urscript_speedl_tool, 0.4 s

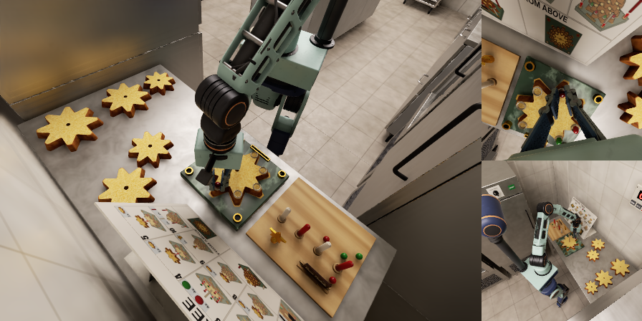R -2 534 282, 0 100 0, -100 0 3, 15. Base. Camera 608, 9 82 56, 99 -11 0

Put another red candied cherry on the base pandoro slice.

speedl(in_tool([0.000, 0.000, 0.000, 0.00, 0.00, 0.00]), a=5)
rq_move(212)
set_base([0.000, 0.000, 0.000])
